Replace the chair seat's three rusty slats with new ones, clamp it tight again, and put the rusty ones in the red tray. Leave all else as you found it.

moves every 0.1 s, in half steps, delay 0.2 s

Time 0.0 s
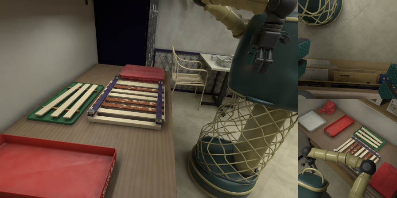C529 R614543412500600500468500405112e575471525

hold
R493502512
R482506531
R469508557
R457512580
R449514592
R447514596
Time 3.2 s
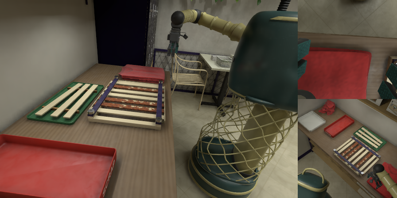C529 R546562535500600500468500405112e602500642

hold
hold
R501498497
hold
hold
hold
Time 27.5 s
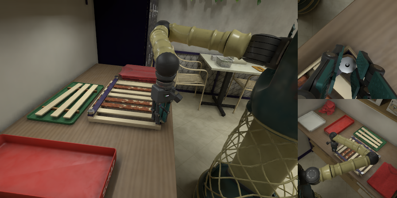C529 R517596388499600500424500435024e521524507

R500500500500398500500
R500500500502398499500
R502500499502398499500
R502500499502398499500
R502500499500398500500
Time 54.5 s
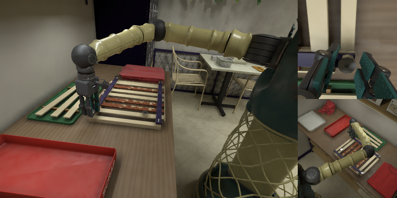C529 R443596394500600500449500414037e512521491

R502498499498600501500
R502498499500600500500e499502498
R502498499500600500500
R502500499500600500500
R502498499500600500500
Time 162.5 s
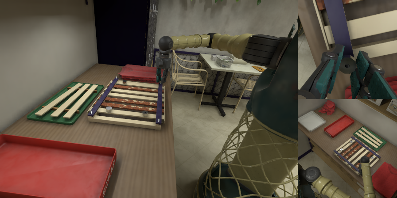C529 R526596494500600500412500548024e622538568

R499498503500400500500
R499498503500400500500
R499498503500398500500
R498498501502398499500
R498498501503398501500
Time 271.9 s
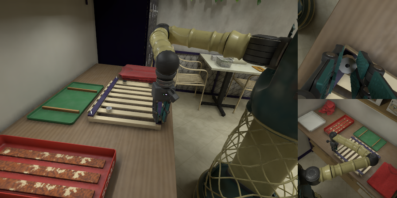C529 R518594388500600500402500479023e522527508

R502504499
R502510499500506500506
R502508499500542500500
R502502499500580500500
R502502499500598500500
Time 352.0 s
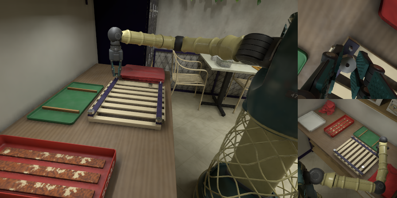C529 R452590496500600500598500522023e562543548

hold
R504498492
R506498491
hold
hold
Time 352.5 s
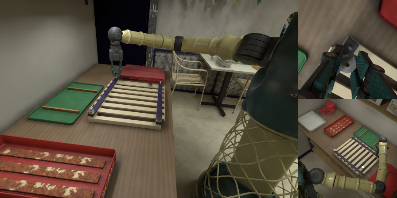C529 R453590495500600500598500522023e562543548

hold
R498504508
R496508519
R496510519
R497510514
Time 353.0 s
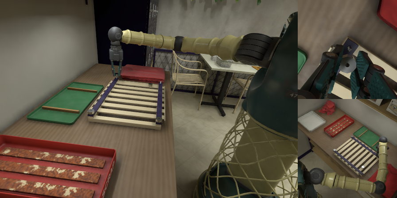C529 R452590497500600500598500522023e563543548

R499512506
R502512499
R502512496
R504510495
R504508495
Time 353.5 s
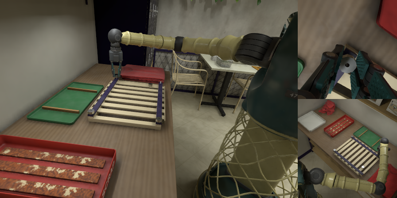C529 R451593500500600500598500522023e564544548

hold
hold
hold
R502504496
R502510496500500500515
R502510496500502500513
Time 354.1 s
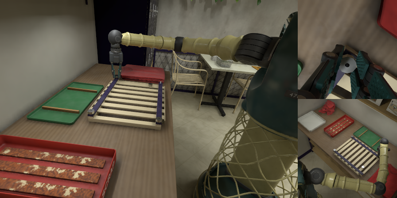C529 R452594500500600500598500522023e564544548

R504504495498496501500
R504500495499460498500
R502500496499420498500
R501500494500402500500
R502502496500400500500
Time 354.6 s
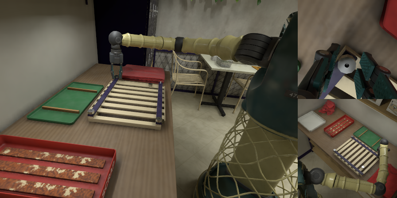C529 R452596500500600500595500533036e564544549

R502500496499398498500e486484493
R502500496499398498500
R502500496500398500500
R502502496500400500500
R502502496499400498500
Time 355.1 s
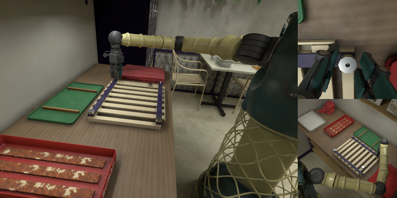C529 R452596500500600500530500595036e564542549

R501502494499398498500
R502500496500398500500
R502500496500398500500
R502500496499400498500
R501502497499400498500
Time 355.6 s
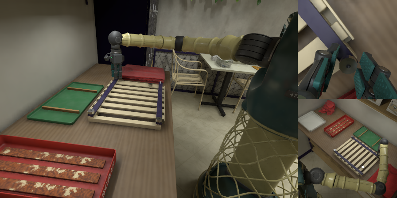C529 R452596500500600500440500580036e564542549

R501502497500398500500
R502500496500398500500e486486493
R502500496500398500500
R502500496499400498500
R502500496499400498500
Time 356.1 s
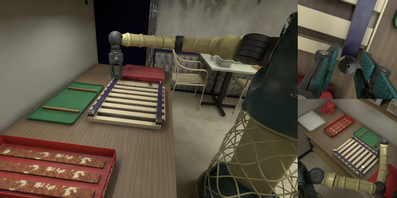C529 R452596500500600500401500489036e564541549

R501500494500400500500
R504502495500398500500
R504502495501398497500
R502500496499402498483
R501500494500438500500
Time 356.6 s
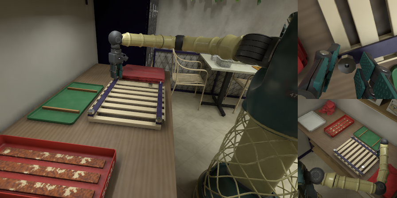C529 R452596500500600500451500413036e564541549

R502500496500484500500
R502500496500536500500
R504500495500578500500
R504500495500596500500e484492491
R504500495500600500500
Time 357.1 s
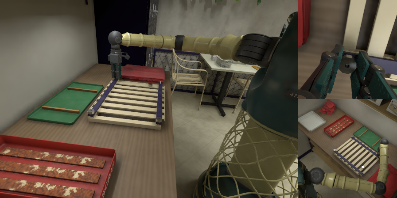C529 R451596500500600500466500406024e564541549

R504500495500602500500
R504500495500602500500
R504500495500602500500
R504500495500602500500
R504500495500600500500
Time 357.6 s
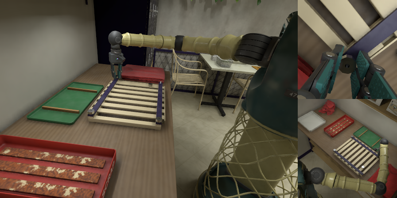C529 R451596500500600500407500463024e564541549

R504500495500602500500e484494491
R504500495500602500500
R504500495500600500500
R504500495500602500500
R504500495500602500500
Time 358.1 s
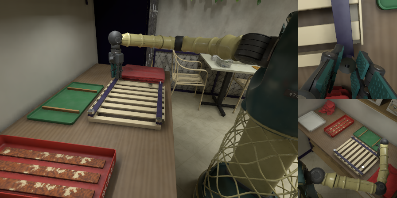C529 R451596500500600500416500555024e564542549

R504500495500602500500
R504500495500602500500e482490491
R504500495500600500500
R504500495502600499500
R504500495502600499500
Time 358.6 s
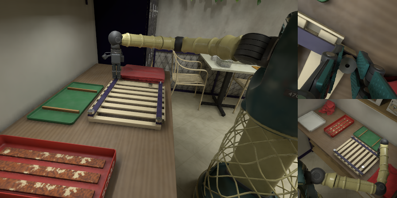C529 R451596500500600500506500600024e565543549

R504500495500602500500
R504500495500602500500
R504500495500600500500
R504500495500600500500
R504500495500600500500
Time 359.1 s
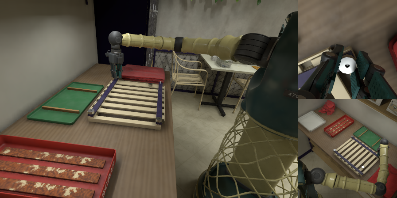C529 R451596500500600500579500561024e565544549

R504500495500602500500e482488491
R503500493500602500500
R504500495500580500514
R504500495499540498512
R504500495499488498500
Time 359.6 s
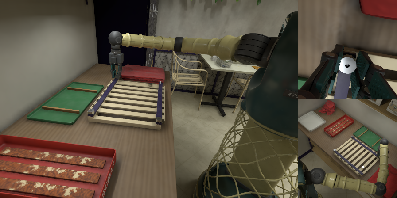C529 R451596500500600500593501464024e565544549

R501500494500436500500
R501500494500408500500
R501502494499400498500
R501502494499398498500
R501502494500398500500
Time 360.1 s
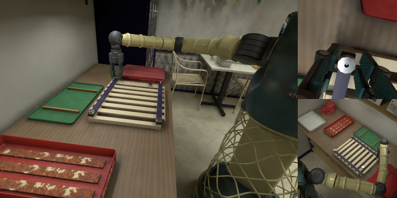C529 R452596500500600500600500502036e565544549

R501502497500398500500
R501502497499398498500
R502500496499398498500
R502502496500398500500
R502502496500398500500
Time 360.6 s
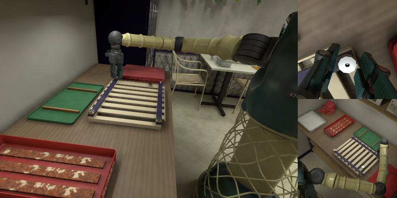C529 R452596500500600500564500577036e564543549

R502502496499398498500e482486491
R502500496499398498500
R501502497500398500500
R501500497500398500500
R502500496499400498500
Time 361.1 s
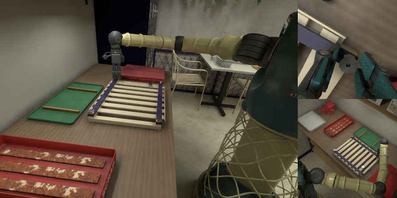C529 R452596500500600500474500597036e564542549

R502502496499398498500
R502502496500398500500
R502500496500398500500
R502500496500398500500
R501502494499398498500e482484491
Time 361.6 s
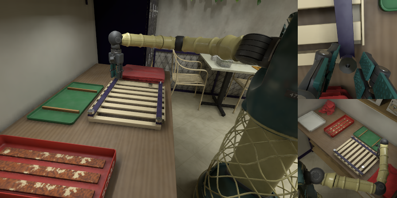C529 R452596500500600500403500526036e565542549

R502502496499400498500
R502500496500398500500
R502500496500398500500
R502500496502398499500
R502502496501398497500
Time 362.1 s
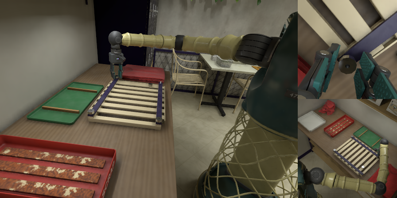C529 R452596500500600500417499444036e565541549

R502502496499408498500
R502500496500444500500
hold
hold
hold
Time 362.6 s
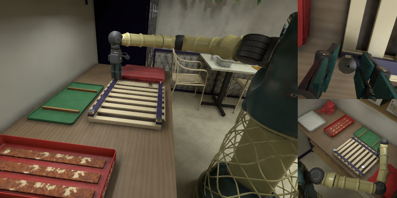C529 R452596500500600500484500401036e564541549

hold
R502502496
R501504497
hold
hold
R502500496499500498483
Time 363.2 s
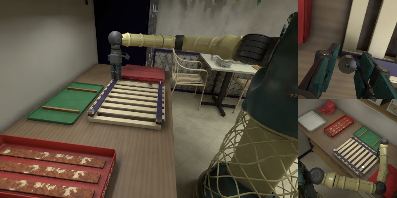C529 R451596500500600500484500401036e564541549

R502498496
R502498496500508500500
R502498496500544500500
R502498496500580500500
R502498496500598500500
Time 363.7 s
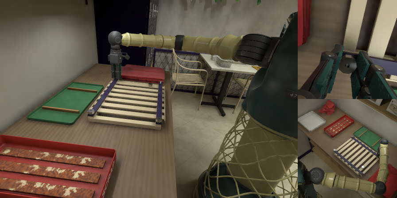C529 R451596500500600500470500404025e564541549

R502498496500602500500e484492491
R502498496501602502500
R502498496501602502500
R502498496500600500500
R502498496500600500500
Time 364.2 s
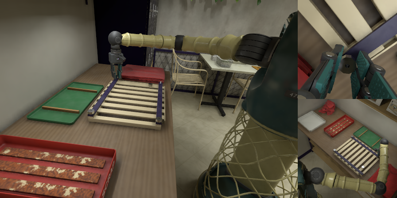C529 R451596500500600500405500467025e564541549

R502498496500602500500
R502498496500602500500
R502498496501602502500
R502498496501602502500e482490491
R502498496500600500500
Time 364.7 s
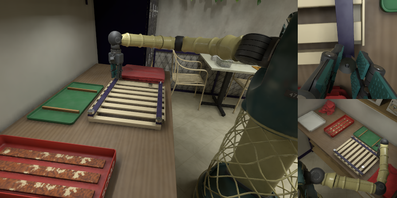C529 R451596500500600500413500550025e564542549

R502498496500602500500
R502498496500602500500
R502498496500600500500
R502498496502602499500
R502498496502602499500
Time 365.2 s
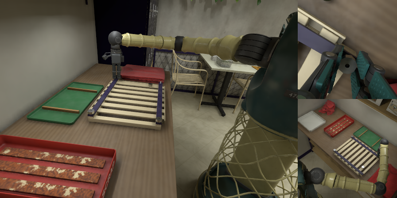C529 R451596500500600499490501600024e564542549

R502498496500600500500
R502498496501602502500
R502498496502602499500e481492489
R502498496502600499500
R502498496500600500500
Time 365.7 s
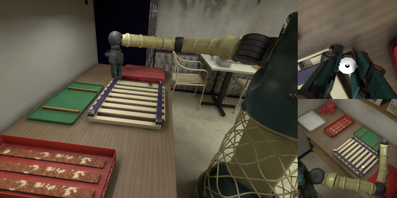C529 R451596500500600500575500566024e565544549

R502498496500602500500
R502498496502602499500
R502498496502602499515
R501498494500576500512e484490491
R502498496500536500500
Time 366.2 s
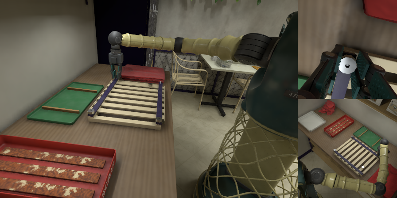C529 R451596500500600500597500477024e564545549

R504500495500482500500
R501502494500434500500
R501502494500406500500
R502502496501398497500
R502502496501398497500
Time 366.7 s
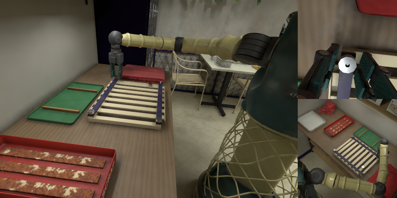C529 R451596500499600500600501493036e564544549

R502500496499398498500
R502500496499398498500
R502502496500398500500
R502502496500398500500
R502502496499398498500
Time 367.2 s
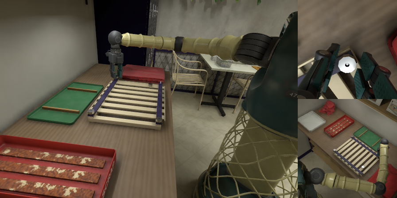C529 R451596500500600500571500571036e564544549

R502500496499398498500e486486493
R502500496499398498500
R502500496499398498500
R502500496500398500500
R502502496500398500500
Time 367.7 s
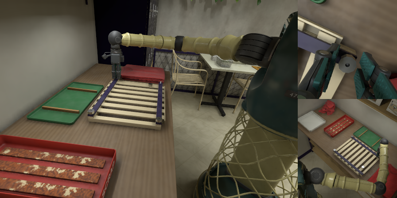C529 R451596500500600500474500597036e564542549

R502502496499398498500
R501500497499398498500
R501500497499400498500
R502502496500400500500
R502502496500398500500e486486493
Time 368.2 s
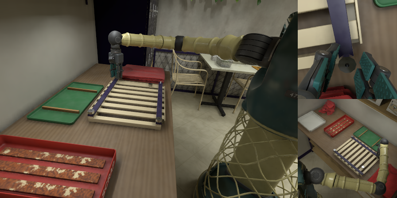C529 R451596500500600500410500544036e564542549

R502500496499396498500
R501500494499398498500
R503500493499398498500
R504500495500398500500
R502500496500398500500
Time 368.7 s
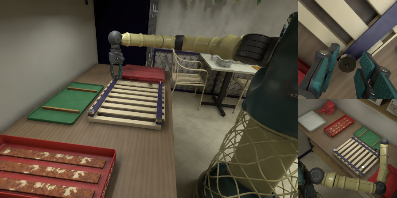C529 R451596500500600500412500452036e564541549

R502500496499400498500
R502502496499412498483
R502502496500450500500
R502500496500498500500
R502500496500550500500
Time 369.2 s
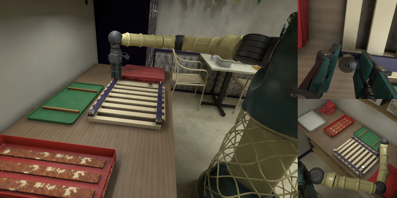C529 R451596500500600500481500402024e564541549

R502500496500586500500
R502500496500600500500e484492491
R502500496500602500500
R502500496500602500500
R502500496500600500500
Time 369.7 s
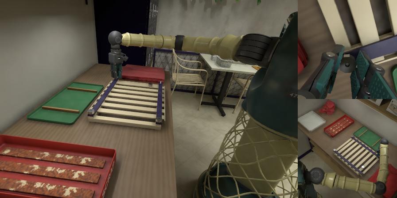C529 R451596500500600500421500439024e564541549

R502500496500602500500
R502500496500602500500
R502500496500600500500
R502500496500600500500
R502500496500602500500e482490491
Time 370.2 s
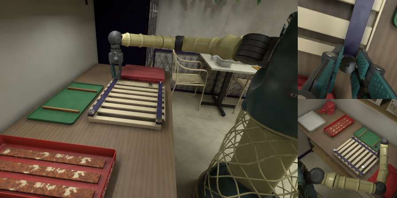C529 R451596500500600500402500520024e564542549

R502500496500602500500
R502500496502602499500
R502500496502602499500
R501500494501600502500
R502500496501600502500
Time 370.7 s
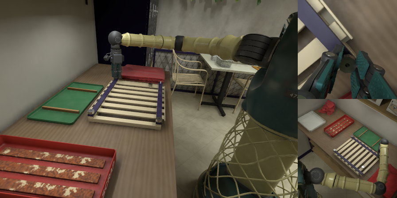C529 R451596500500600500459500591024e564542549

R502500496500600500500
R502500496500602500500
R502500496500602500500
R502500496500602500500e484492491
R502498496500602500500
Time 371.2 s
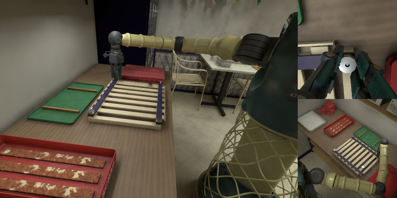C529 R451596500500600500550500586024e564543549

R502498496500600500500
R502498496500602500500
R502498496502602499500
R502498496502602499500
R502498496500598500514
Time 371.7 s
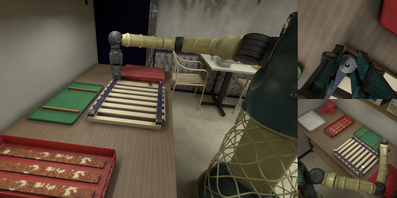C529 R451596500500600500600500509024e564544549

R502498496500568500512
R502500496500530500500
hold
hold
hold
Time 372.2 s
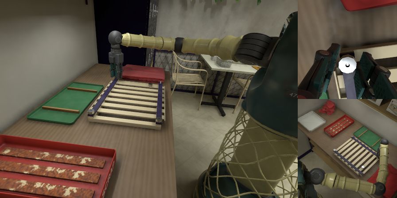C529 R451596500500600500587500451036e564545549

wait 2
R501502494500458500500
R502502496500414500500e483484492
R502502496501398497500
R502500496499398498500
R502500496500398500500
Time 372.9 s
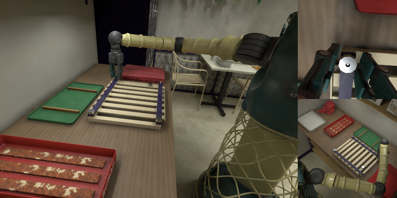C529 R451596500499600500598500480036e564544549

R502502496500400500500
R502502496499398498500
R502502496499398498500
R502500496500400500500
R502500496500400500500
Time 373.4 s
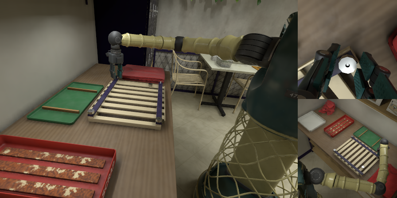C529 R451596500500600500566500575036e564543549

R502502496499398498500
R502502496499398498500e486484493
R502502496500398500500
R502500496500398500500
R502500496499398498500
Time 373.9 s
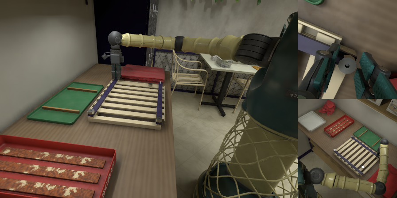C529 R451596500500600500487500599036e564542549

R502500496499398498500
R502502496499398498500
R502500496500398500500
R502500496500398500500
R502500496499398498500
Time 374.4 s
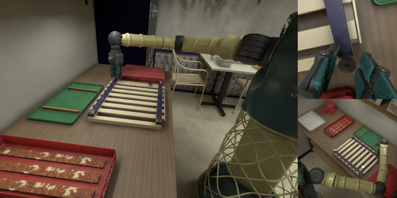C529 R451596500500600500412500547036e564542549

R502502496499400498500
R501502494500400500500
R502500496500398500500
R502500496499400498483e484488491
R502500496499432498500
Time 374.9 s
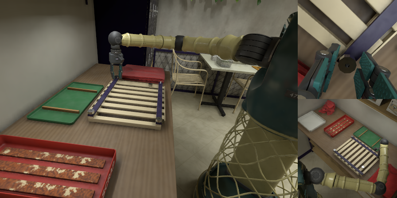C529 R451596500500600500415500448036e564542549

R502500496500476500500
R502500496500530500500
R502500496500576500500
R502500496500598500500
R502500496500602500500
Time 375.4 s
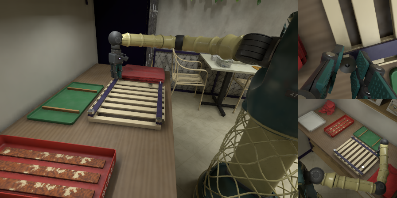C529 R451596500500600500434500425024e564541549

R502500496500600500500
R502500496500600500500
R502500496500602500500e482490491
R502500496500602500500
R502500496500602500500
